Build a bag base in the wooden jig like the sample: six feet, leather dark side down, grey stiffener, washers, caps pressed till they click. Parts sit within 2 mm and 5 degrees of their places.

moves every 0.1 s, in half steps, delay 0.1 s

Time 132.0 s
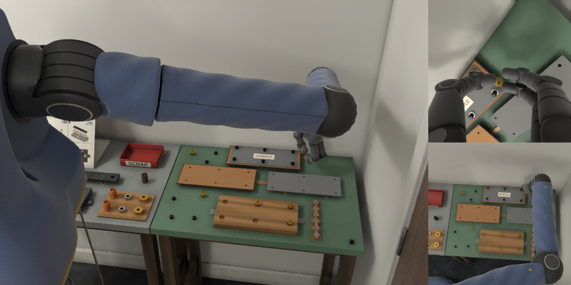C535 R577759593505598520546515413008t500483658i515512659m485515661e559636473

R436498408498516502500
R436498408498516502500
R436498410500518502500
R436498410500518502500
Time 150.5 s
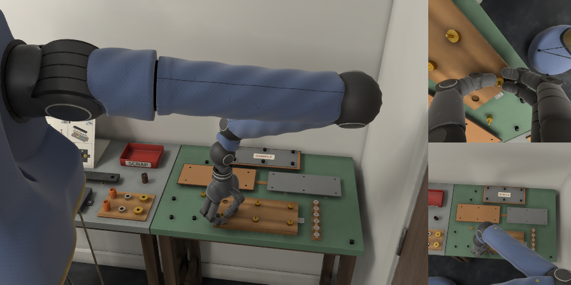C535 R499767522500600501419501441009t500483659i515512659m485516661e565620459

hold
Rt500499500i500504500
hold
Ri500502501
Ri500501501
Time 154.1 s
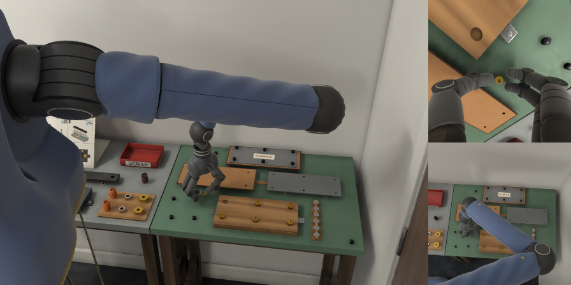C535 R482769553500600499414499448020t500478659i515520660m485521660e555642485

R498500498
hold
Rt500505500i500496500m500496500
Ri500495500m500495500
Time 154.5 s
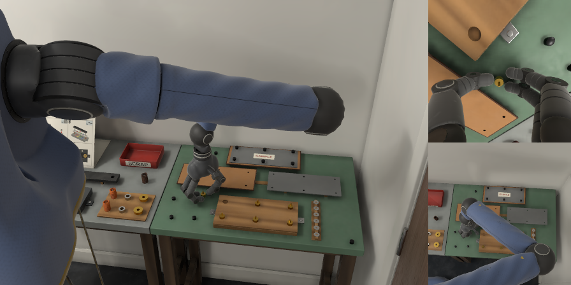C535 R482771553500600500414500448020t500478659i515520660m485520660e555642485

Rt500505500i500495500m500495500
Rt500504500i500495500m500495500
Rt500498500i500499500m500499500
Rt500500499i500499499m500498499
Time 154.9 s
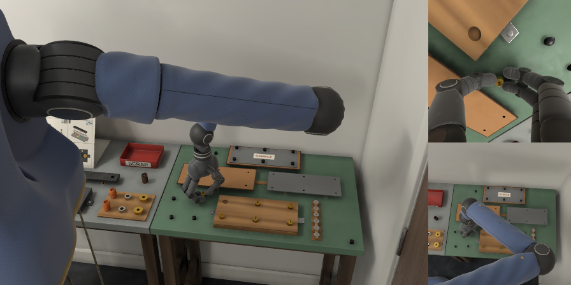C535 R482771553500600500414500448010t500483659i515515660m485516661e555642484

Rt500501498m500498498
Ri500499499
Rt500503499i500498500m500497499
hold
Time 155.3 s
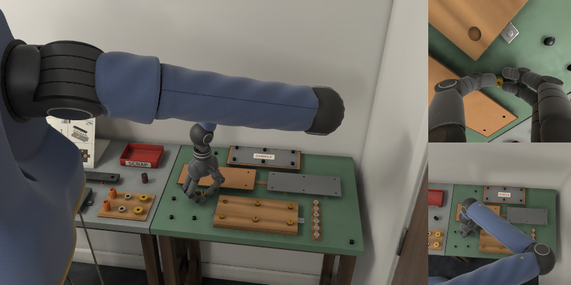C535 R482771553500600500414500448010t500482658i515514659m485515660e555642484

Ri500499500
R498494498t500503499i500499500m500496499
R498482498
R500466498
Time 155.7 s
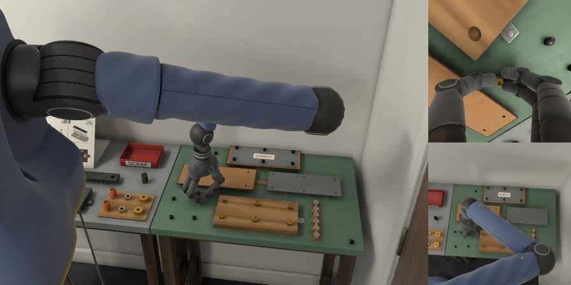C535 R482771553500600500414500448009t500483659i515512659m485516660e555642484

R502452496500496500500
R505446491500490500500
R513456489500480500500
R519470486500470500500
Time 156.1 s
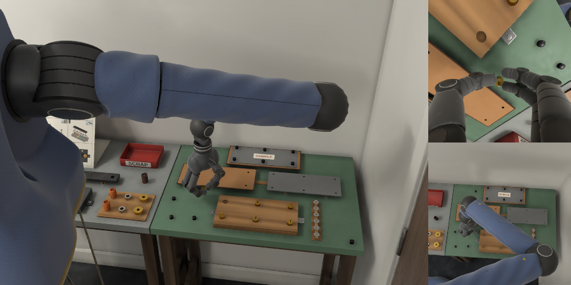C535 R483762552500600500416500445008t500483659i515512659m485516661e557638483

R524486483500464500500
R526494481500462500500
R528496479500462498500
R528496481500460500500
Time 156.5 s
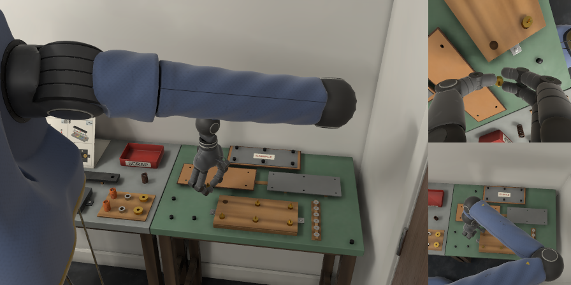C535 R489759549500600500432500427008t500483659i515512659m485516661e559633478

R528498481500460500500
R528498481500462500500
R526498479500462500500
R528496479500462500500
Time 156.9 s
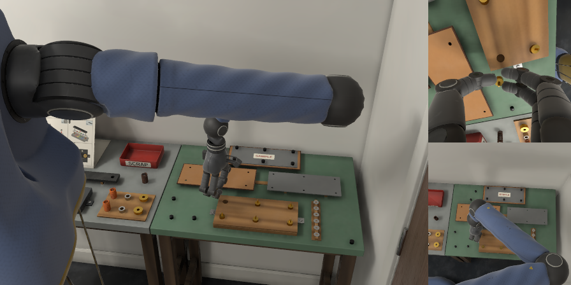C535 R495759546500600500456500410008t500483659i515512659m485516661e561629473

R522496482502466500500
R519496486502472500500
R513498491500480498500
R506498495500488498500
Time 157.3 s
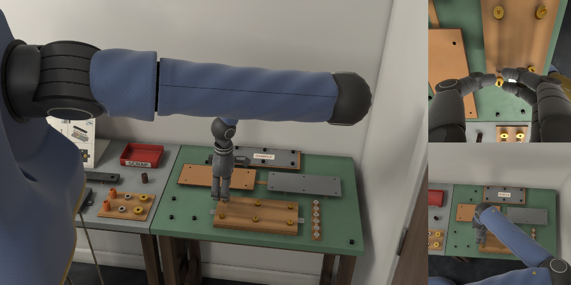C535 R500759542500600500479500402008t500483659i515512659m485516661e563625468

R502496498
hold
hold
hold
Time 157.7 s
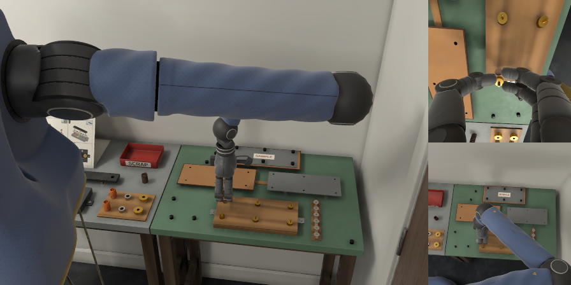C535 R502759542500600500485500401008t500483659i515512659m485516661e563624467

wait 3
R504508500
R508518499
R506526499
R502526500
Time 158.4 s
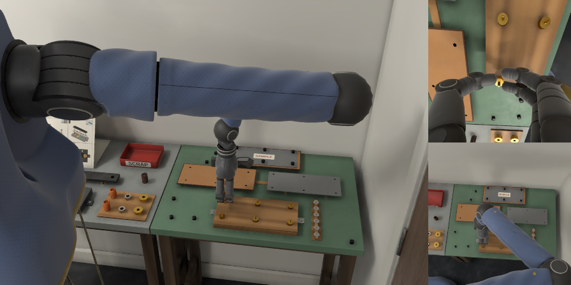C535 R503761542500600500485500401008t500483659i515512659m485516661e563625467

R498520498
R498514498
R498508498
R498506498i500499500e500496504
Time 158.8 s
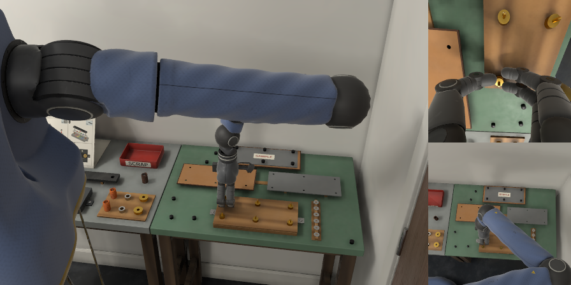C535 R503766542500600500485500401008t500483659i515512659m485516661e562627468

Rt500501500i500499500m500499500
Rt500499500i500501500m500501500
Rt500497500i500503500m500502500
Rt500496500i500505500m500504500
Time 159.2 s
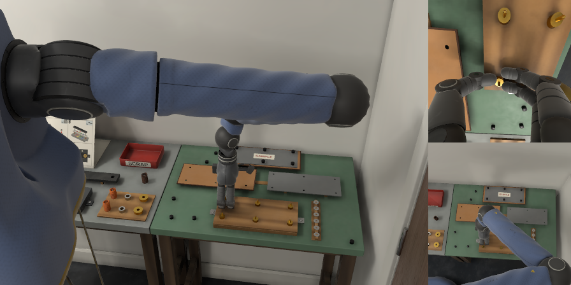C535 R503767542500600500485500401008t500483659i515511659m485516661e562627469

Rm500504500
Ri500505501m500502500
hold
Rm500500499
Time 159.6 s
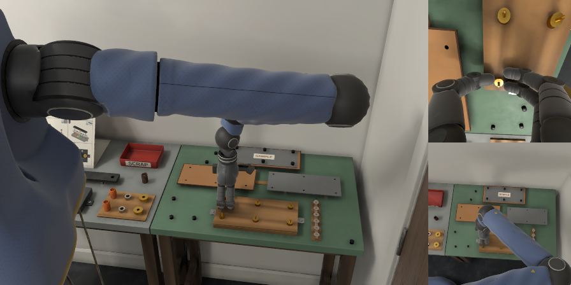C535 R503767542500600500485500401017t500479659i515517660m485520661e562627469

hold
Rt500501500
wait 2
R498484498
R498468498t500496500i500505500m500504500
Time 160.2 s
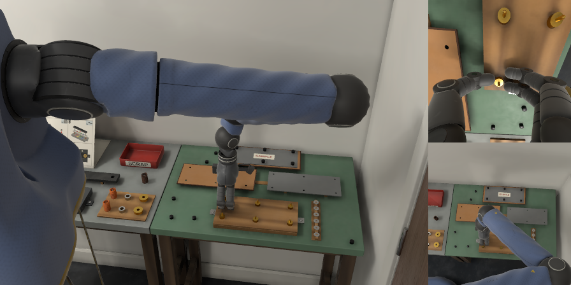C535 R503767542500600500485500401017t500480659i515519660m485519660e562627469

R498454498t500487501i500513500m500512500
R498452498t500482504i500520507m500520508
R495460509t500481513i500524518m500524518
R492472521t500475516i500521514m500521514
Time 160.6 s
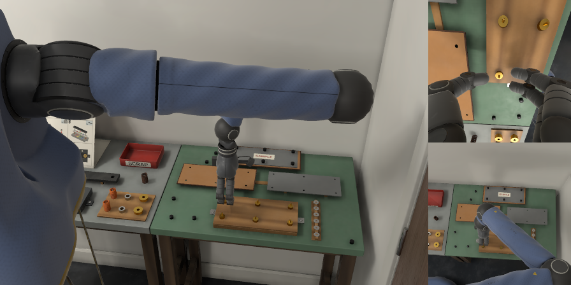C535 R503758542500600500485500401047t500465662i515534665m485535665e563623467

R486486544t500473512i500522508m500521508
R482494562t500472505i500526503m500527503
R478496577t500476501i500525502m500525502
R478496581500500500500
